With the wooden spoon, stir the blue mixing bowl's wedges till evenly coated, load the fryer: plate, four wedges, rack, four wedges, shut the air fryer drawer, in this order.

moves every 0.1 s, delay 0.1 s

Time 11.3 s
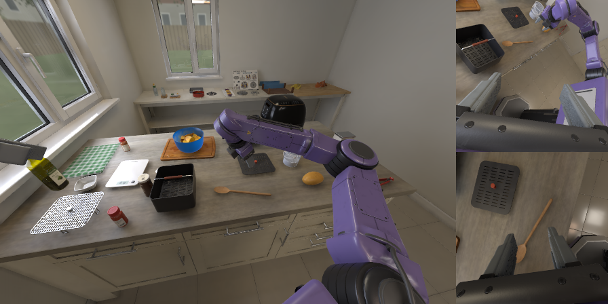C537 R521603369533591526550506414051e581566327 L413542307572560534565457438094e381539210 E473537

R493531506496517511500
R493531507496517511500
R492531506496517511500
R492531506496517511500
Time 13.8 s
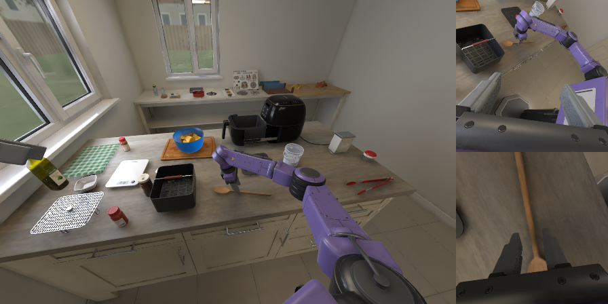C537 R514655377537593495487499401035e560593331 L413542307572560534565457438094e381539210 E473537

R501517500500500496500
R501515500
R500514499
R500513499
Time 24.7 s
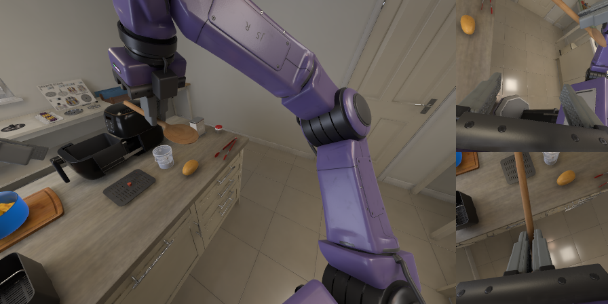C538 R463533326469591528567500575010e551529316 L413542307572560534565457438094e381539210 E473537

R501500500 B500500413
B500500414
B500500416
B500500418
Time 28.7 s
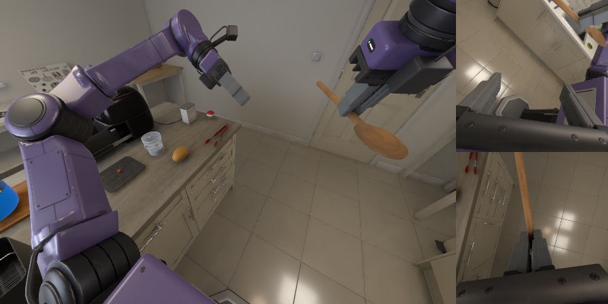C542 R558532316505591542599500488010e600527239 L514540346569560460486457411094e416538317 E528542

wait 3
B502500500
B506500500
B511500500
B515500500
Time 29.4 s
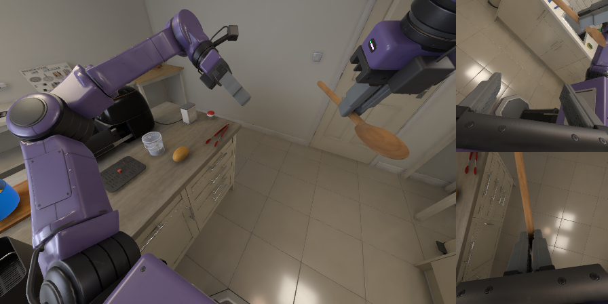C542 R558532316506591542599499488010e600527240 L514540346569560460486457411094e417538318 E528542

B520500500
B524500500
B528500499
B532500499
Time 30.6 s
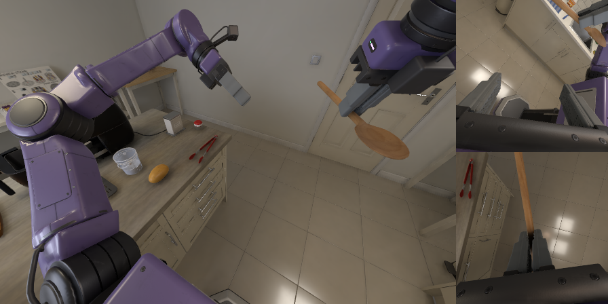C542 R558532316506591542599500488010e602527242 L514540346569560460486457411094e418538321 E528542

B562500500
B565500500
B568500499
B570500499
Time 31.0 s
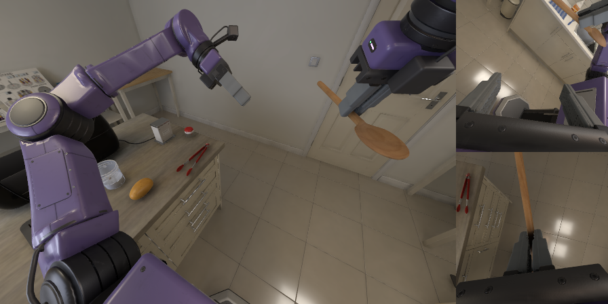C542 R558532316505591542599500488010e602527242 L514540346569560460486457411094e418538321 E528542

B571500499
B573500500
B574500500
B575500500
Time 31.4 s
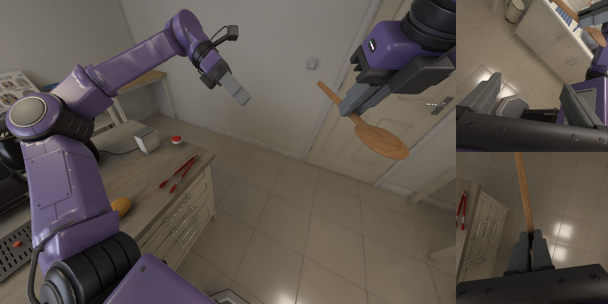C542 R558532316505591542599500488010e602527242 L514540346569560460486457411094e418538321 E528542

B576500499
B576500499
B576500500
B576500500
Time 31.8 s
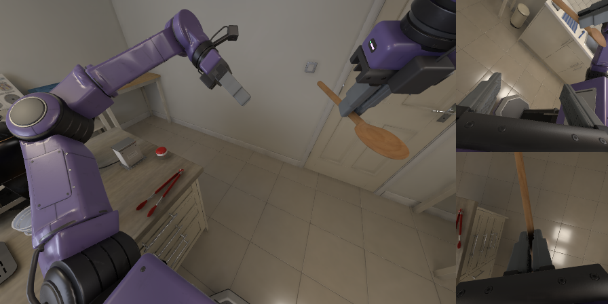C542 R558532316505591542599500488010e602527242 L514540346569560460486457411094e418538321 E528542

B577500499
B576500499
B574500500
B573500500
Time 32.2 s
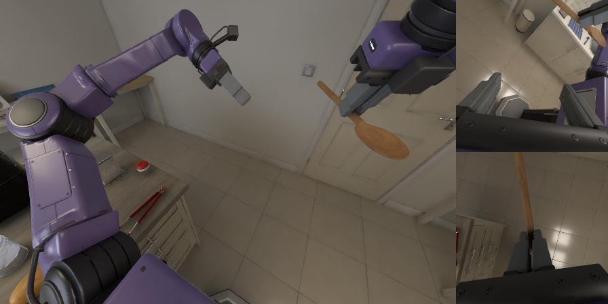C542 R558532316505591542599500488010e602527242 L514540346569560460486457411094e418538320 E528542

B572500499
B571500499
B568500500
B566500500
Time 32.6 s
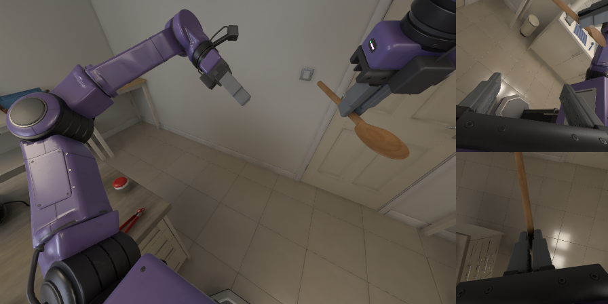C542 R558532316505591542599500488010e602527242 L514540346569560460486457411094e418538320 E528542

B564500500
B562500499
B559500499
B556500500
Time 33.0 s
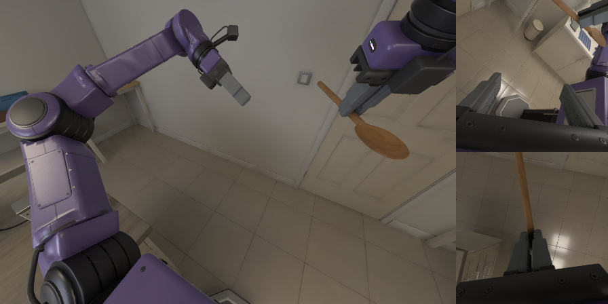C542 R558532316505591542599500488010e601527241 L514540346569560460486457411094e418538320 E528542

B552500500
B549500500
B545500500
B542500500
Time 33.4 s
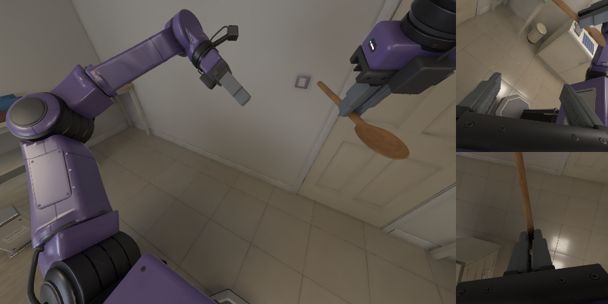C542 R558532316505591542599500488010e600527238 L514540346569560460486457411094e416538317 E528542

B538500499
B534500499
B530500500
B526500500
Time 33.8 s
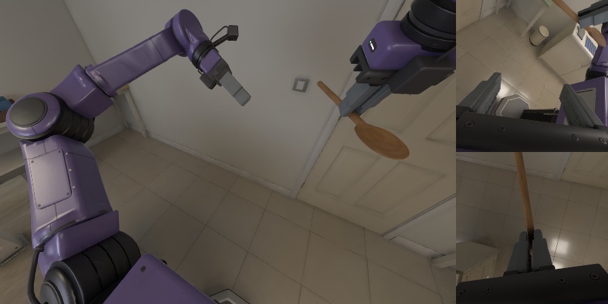C542 R558532316505591542599500488010e600527240 L514541346569560460486457411094e417538318 E528542

B521500500
B517500500
B513500500
B508500500
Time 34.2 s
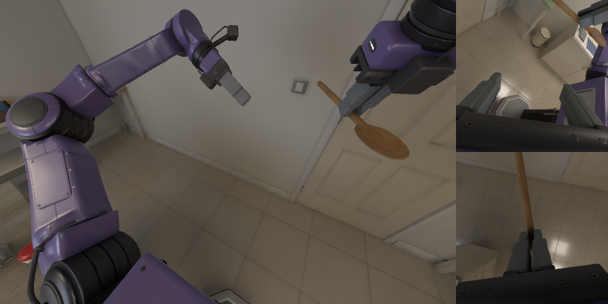C542 R558532316505591542599500488010e600527239 L514540346569560460486457411094e416538317 E528542

hold
B503500503
B506500509
B511500516
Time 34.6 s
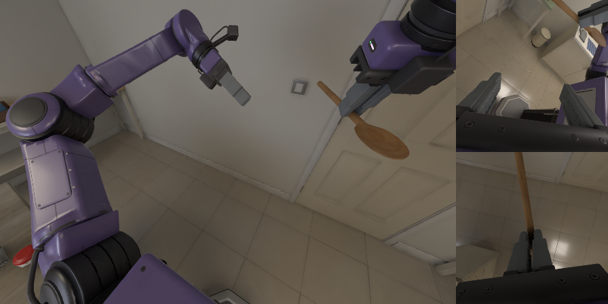C542 R558532316505591542599500488010e600527240 L514540346569560460486457411094e416538318 E528542

B516500523
L500502504 B521500530
R500501504 B526501537
B531501544
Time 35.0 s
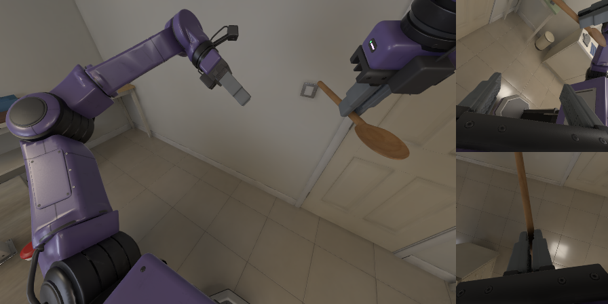C542 R558532316505591542599500488010e600527242 L514540346569560460486457411094e415538317 E528542

B535502549
R499500501 L499500501 B538502554
B542502559
B546503564
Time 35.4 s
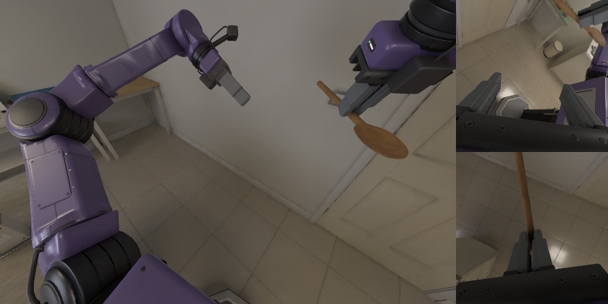C542 R558532317505591542599500488010e600527244 L514540346569560460486457411094e415538318 E528542

B550503570
L498500502 B552504573
R498500502 B554504576
B556504579
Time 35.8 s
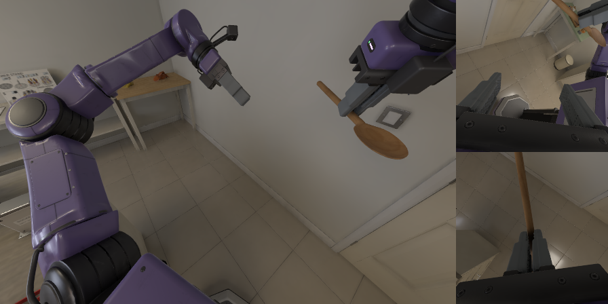C542 R557532316505591542599500488010e600527245 L514540346569560460486457411094e414538317 E528542

B558504580
B560505583
B560505584
B560505584
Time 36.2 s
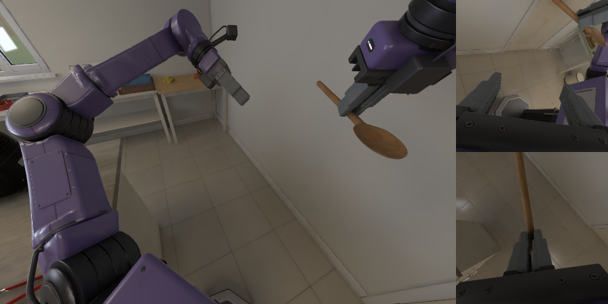C542 R557532317505591542599500488010e599527239 L513540346569560460486457411094e415538317 E528542

B560505583
B560505583
B559505581
B557505580
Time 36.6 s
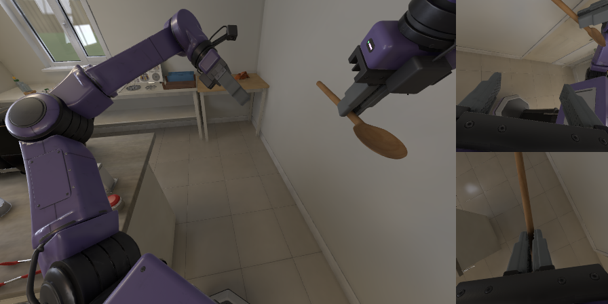C542 R557532317505591542599500488010e600527245 L513540346569560460486457411094e414538317 E528542

B555505577
B553504573
B551504569
B548504566
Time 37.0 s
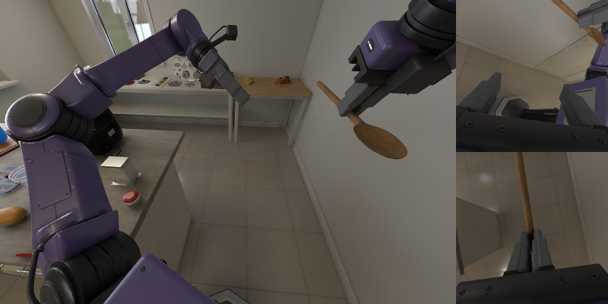C542 R557532317505591542599500488010e600527244 L513540346569560460486457411094e414538317 E528542

B545503562
L499500499 B541503555
B537503551
B533502545
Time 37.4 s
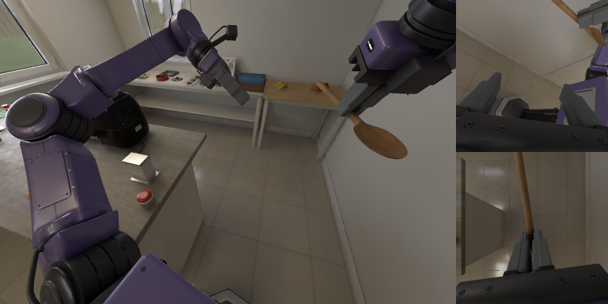C542 R557532317505591542599500488010e600527242 L513540346569560460486457411094e414538317 E528542

L499499498 B528502537
R500499497 B523502531
L501499497 B519501524
B514501516
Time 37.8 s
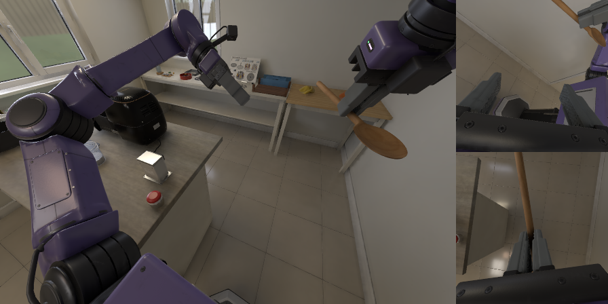C542 R557532316505591542599500488010e600527240 L514540346569560460486457411094e416538317 E528542

R501499498 L502499498 B509501511
B504501506
L500499498 B505501502
B514501502
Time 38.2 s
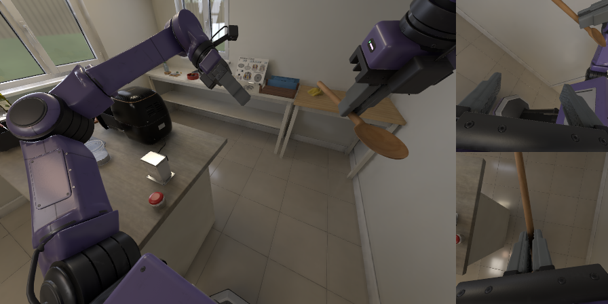C542 R558532316505591542599500488010e600527239 L514540346569560460486457411094e416538317 E528542

R500500500 B527501501
B538501495
B548500491
B556500490
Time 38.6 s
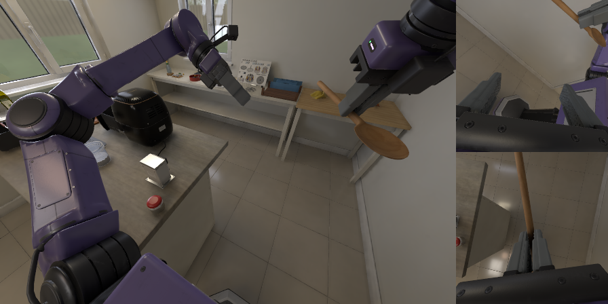C542 R558531316506590542599499488010e602527242 L514540346570560461486457411094e419538321 E528542

B561499491
B564499492
B565499493
B564499494
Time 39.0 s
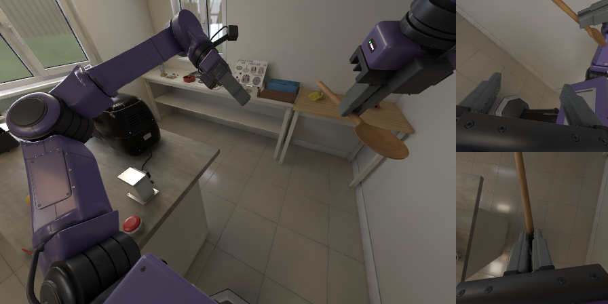C542 R558532316505591542599500488010e600527239 L514540346569560460486457411094e416538318 E528542

B560498494
B554498495
B545498497
B535498499
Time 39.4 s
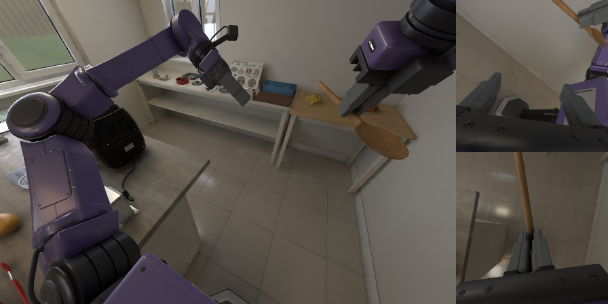C542 R558532316505591541599500488010e600527239 L514541346569560460486457411094e417538318 E528542

B524498500
B512499502
hold
hold
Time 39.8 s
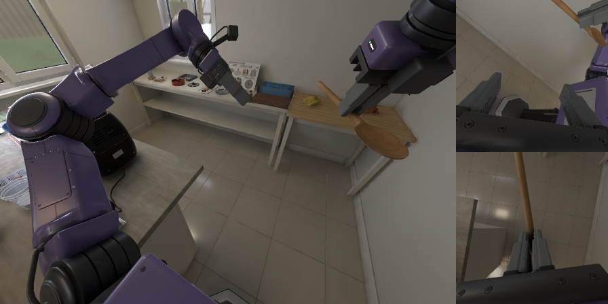C542 R558532316505591542599500488010e599527238 L514541346569560460486457411094e416538316 E528542

hold
hold
hold
hold
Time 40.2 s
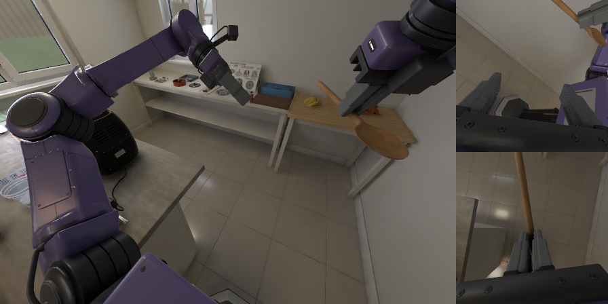C542 R558532316505591542599500488010e600527239 L514540346569560460486457411094e416538317 E528542

hold
hold
B500500500
B500500504
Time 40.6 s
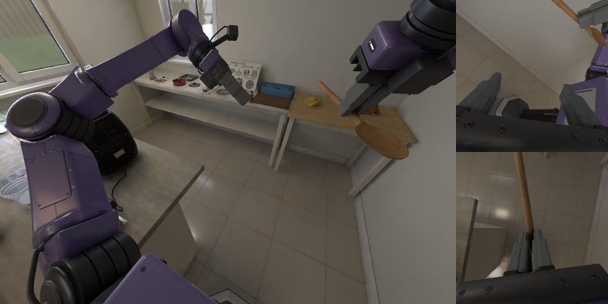C542 R558532316505591542599500488010e600527239 L514540346569560460486457411094e416538317 E528542

B500500511
B500500514
hold
B504500502
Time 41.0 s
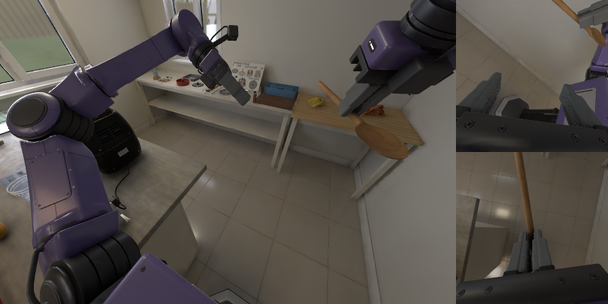C542 R558532316505591542599500488010e600527239 L514540346569560460486457411094e416538317 E528542

B511500499
B519500500
B526500501
B533500501
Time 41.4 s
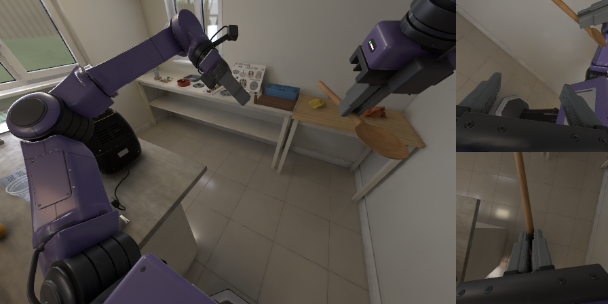C542 R558532316506590542599499488010e601527241 L514540346569560461486457411094e417538320 E528542

B539500502
B545500502
B551500501
B556500500
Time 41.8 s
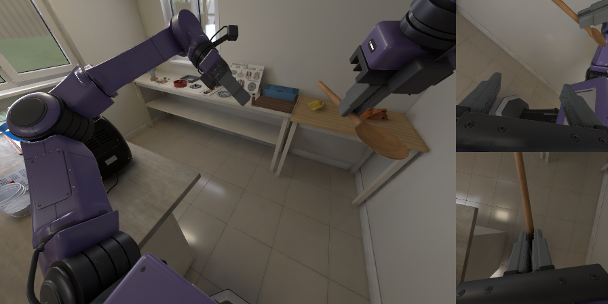C542 R558532316506591542599499488010e602527242 L514540346569560460486457411094e418538320 E528542

B560500500
B564500500
B568500500
B571500500
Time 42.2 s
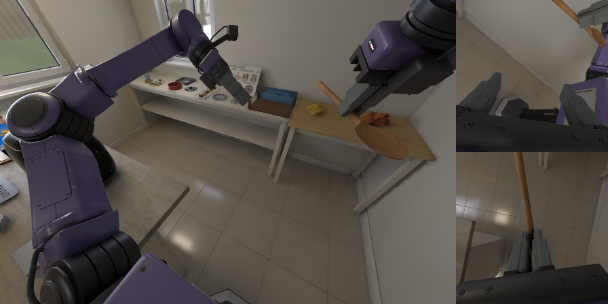C542 R558532316505591542599500488010e600527239 L514540346569560460486457411094e416538317 E528542

B572500499
B573500499
B573500499
B572500499
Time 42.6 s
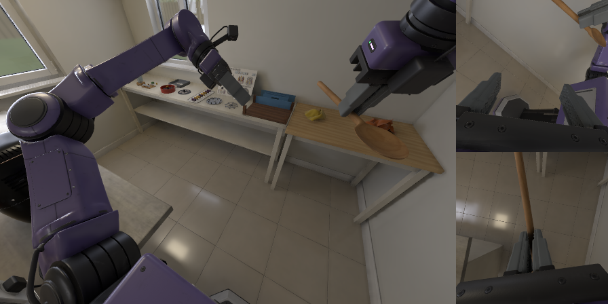C542 R558532316505591542599500488010e602527242 L514540346569560460486457411094e418538321 E528542

B571500499
B569500500
B567500500
B563500500
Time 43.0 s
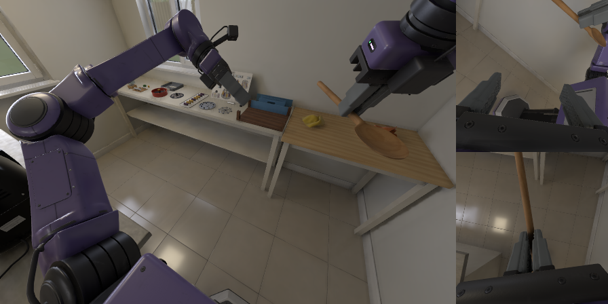C542 R558532316505591542599500488010e600527239 L514540346569560460486457411094e416538317 E528542

B559500499
B554500499
B549500499
B543500500
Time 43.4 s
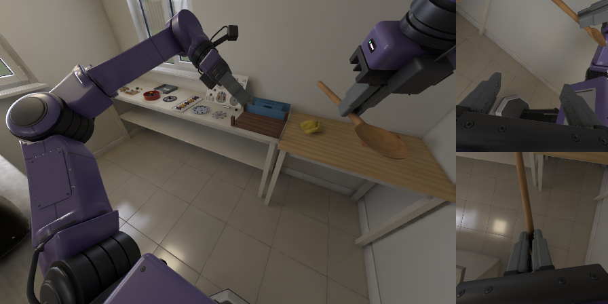C542 R558532316505591542599500488010e601527240 L514541346569560460486457411094e417538319 E528542

B536500500
B530500500
B523500500
B516500500
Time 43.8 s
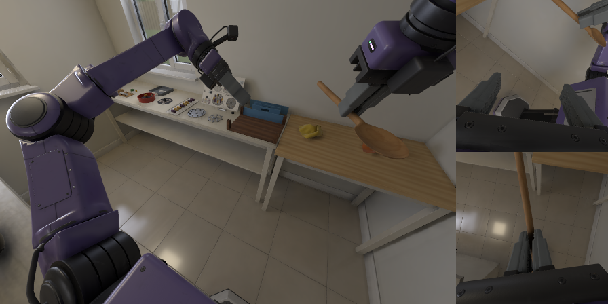C542 R558532316505591542599500488010e600527238 L514541346569560460486457411094e416538317 E528542

B508500499
B503500500
B503500505
B508500512
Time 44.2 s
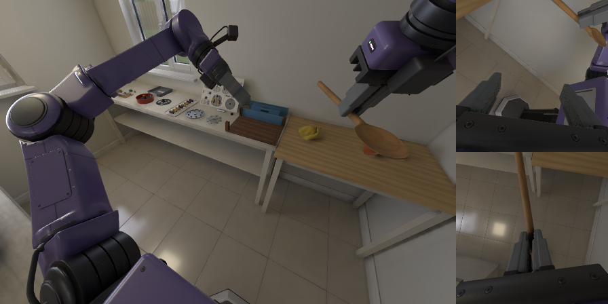C542 R558532316505591542599500488010e600527239 L514540346569560460486457411094e416538317 E528542

B513500519
B517501526
R501502505 L500502505 B521501533
B526501539
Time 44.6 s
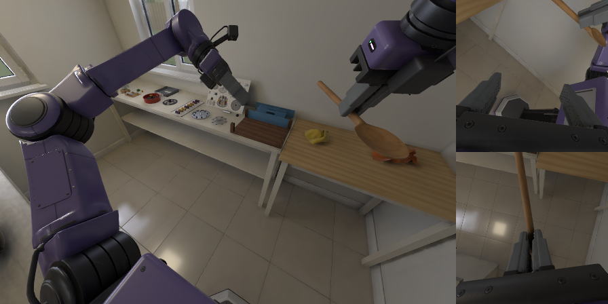C542 R558532316505591542599500488010e600527242 L514540346569560460486457411094e415538317 E528542

B530501544
B533502551
B536502556
R499500502 B540502560
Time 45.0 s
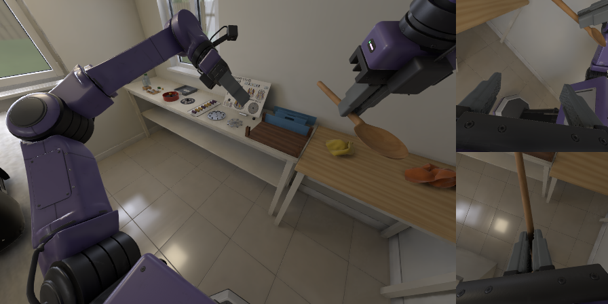C542 R558532316505591542599500488010e600527244 L514540346569560460486457411094e415538318 E528542

B543503564
R499500502 B545503570
L498500501 B548504572
B550504575
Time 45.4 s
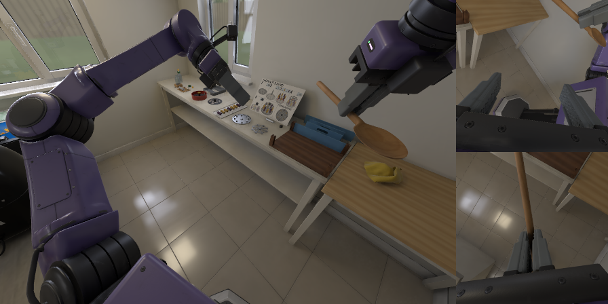C542 R557532317505591542599500488010e600527245 L514540346569560460486457411094e414538317 E528542

B552504578
B553504579
B555504582
B556505584
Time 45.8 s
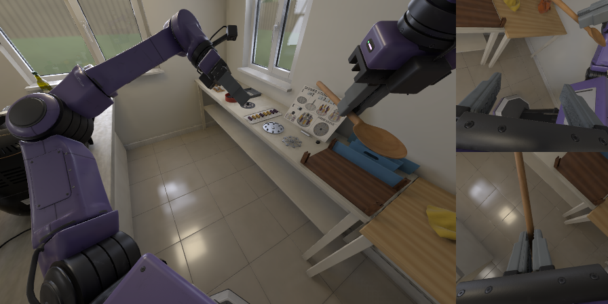C542 R557532317505591542599500488010e600527245 L513540346569560460486457411094e414538317 E528542

B556505585
B556505584
B556505582
B555505582
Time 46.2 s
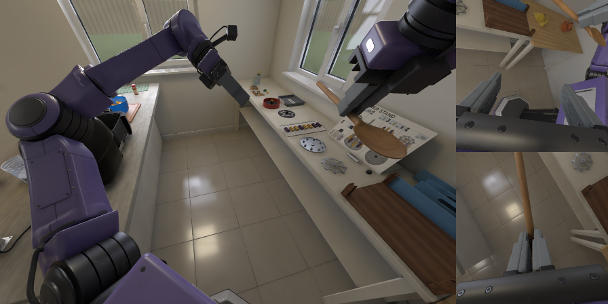C542 R557532317505591542599500488010e600527245 L513540346569560460486457411094e414538317 E528542

B554505581
B553505579
B552504577
B550504574
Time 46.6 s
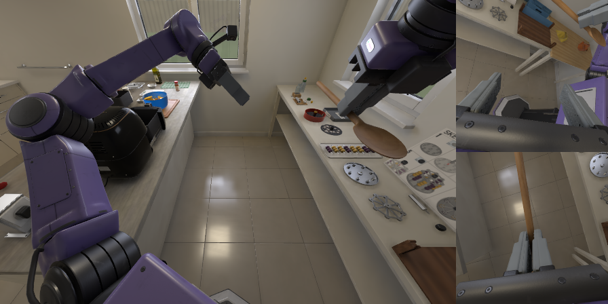C542 R557532317505591542599500488010e599527239 L513540346569560460486457411094e416538317 E528542

B547504571
B545504568
B542504562
B539503557
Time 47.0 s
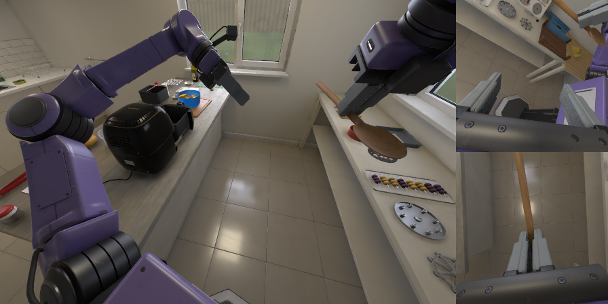C542 R557532317505591542599500488010e600527243 L513540346569560460486457411094e414538317 E528542

B536503551
B532502545
B528502539
L500499498 B524502533
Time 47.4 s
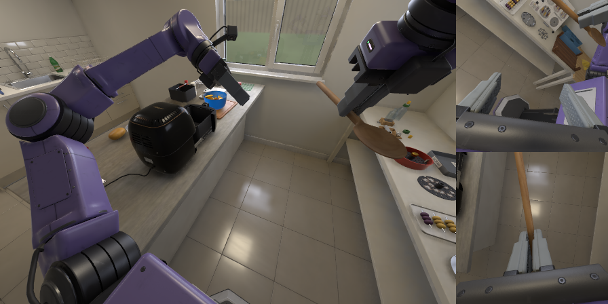C542 R557532317505591542599500488010e600527241 L513540346569560460486457411094e415538317 E528542

R500499497 L500499497 B521502527
B517501520
L501500498 B512501514
B507501509
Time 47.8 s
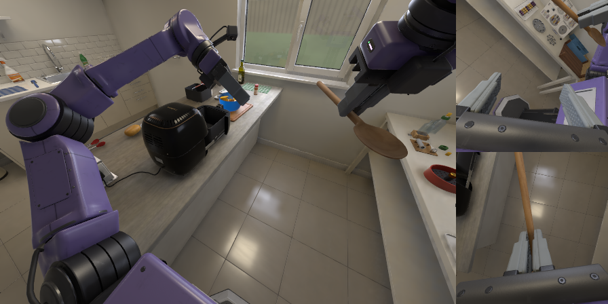C542 R558532316506591542599499488010e600527239 L514540346569560460486457411094e416538317 E528542

R501499497 B503501505
B502501503
L500499498 B504501502
B509501502
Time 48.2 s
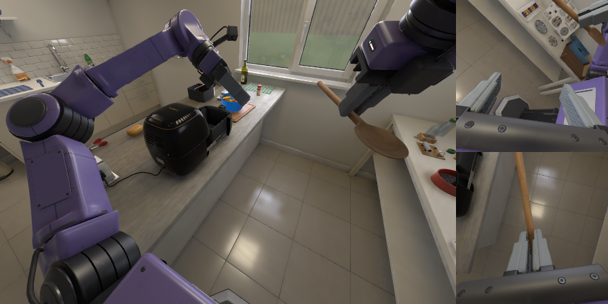C542 R558532316505591542599500488010e600527240 L514540346569560460486457411094e416538318 E528542

B513501500
B517501497
B521501494
B525501493
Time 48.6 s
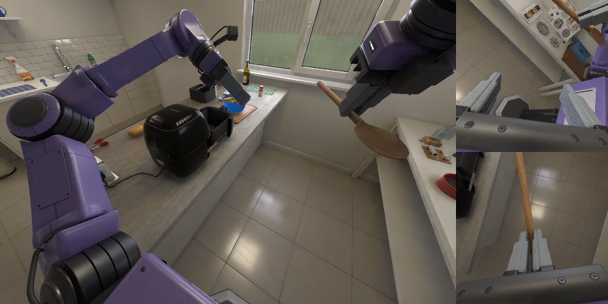C542 R558532316506591542599500488010e601527240 L514540346569560460486457411094e417538318 E528542

B529500491
B533500489
B537500489
B540499490
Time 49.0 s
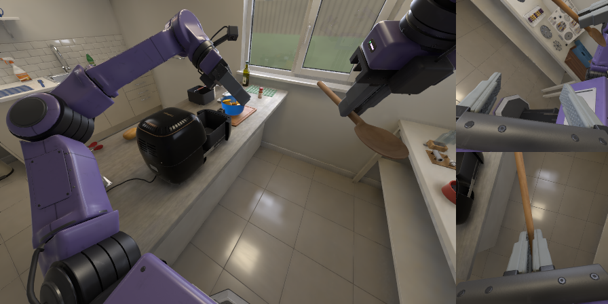C542 R558532316506591542599499488010e601527241 L514540346569560460486457411094e418538320 E528542

B543499490
B547499491
B550499493
B553498493
